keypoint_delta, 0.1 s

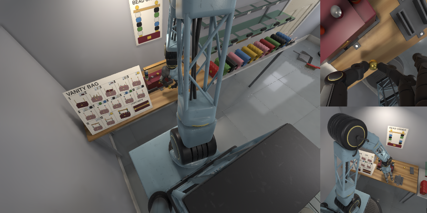R 67 700 580, 1 100 2, 98 0 -21, 18, tips 0 -23 176, 30 99 175, 0 19 178, -30 99 175. Camera 799, 0 86 51, 100 0 0

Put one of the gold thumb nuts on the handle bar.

R486464498514500492486500513t500511496i500497501m500483493r500498501
